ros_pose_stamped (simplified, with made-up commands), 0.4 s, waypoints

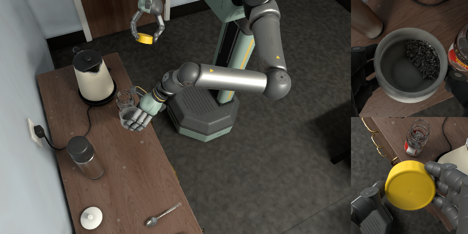R 497 132 322, 40 41 -82, 85 -50 17, 59, tips 0 -37 145, 23 27 147, 0 39 147, -23 33 147. L 647 371 164, 64 -10 -76, -46 -84 -28, 80, tips 0 50 145, 23 -43 146, 0 -48 147, -23 -41 147. Camera 749 860 1009, -26 -44 -86, -90 42 5
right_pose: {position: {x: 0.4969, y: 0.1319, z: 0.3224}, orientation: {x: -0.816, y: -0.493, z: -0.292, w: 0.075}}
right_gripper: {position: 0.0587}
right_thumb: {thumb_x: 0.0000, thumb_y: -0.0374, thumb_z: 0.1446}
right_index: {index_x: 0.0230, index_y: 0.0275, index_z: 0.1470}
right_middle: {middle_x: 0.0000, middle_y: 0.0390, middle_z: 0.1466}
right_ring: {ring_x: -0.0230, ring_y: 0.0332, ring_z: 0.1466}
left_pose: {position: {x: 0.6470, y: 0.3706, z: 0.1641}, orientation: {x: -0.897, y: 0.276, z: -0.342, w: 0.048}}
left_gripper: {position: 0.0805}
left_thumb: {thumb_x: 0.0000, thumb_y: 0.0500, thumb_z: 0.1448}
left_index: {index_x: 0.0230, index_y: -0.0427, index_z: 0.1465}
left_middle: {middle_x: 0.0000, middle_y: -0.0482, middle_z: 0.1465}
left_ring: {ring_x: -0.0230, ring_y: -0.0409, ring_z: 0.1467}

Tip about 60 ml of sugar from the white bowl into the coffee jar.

right_pose: {position: {x: 0.4971, y: 0.1317, z: 0.3223}, orientation: {x: -0.816, y: -0.492, z: -0.292, w: 0.075}}
right_gripper: {position: 0.0440}
right_thumb: {thumb_x: 0.0000, thumb_y: -0.0127, thumb_z: 0.1388}
right_index: {index_x: 0.0230, index_y: 0.0145, index_z: 0.1440}
right_middle: {middle_x: 0.0000, middle_y: 0.0254, middle_z: 0.1447}
right_ring: {ring_x: -0.0230, ring_y: 0.0182, ring_z: 0.1436}
left_pose: {position: {x: 0.6726, y: 0.3999, z: 0.0985}, orientation: {x: -0.904, y: 0.104, z: -0.414, w: -0.017}}
left_gripper: {position: 0.0655}
left_thumb: {thumb_x: 0.0000, thumb_y: 0.0218, thumb_z: 0.1410}
left_index: {index_x: 0.0230, index_y: -0.0267, index_z: 0.1448}
left_middle: {middle_x: 0.0000, middle_y: -0.0342, middle_z: 0.1458}
left_ring: {ring_x: -0.0230, ring_y: -0.0258, ring_z: 0.1448}
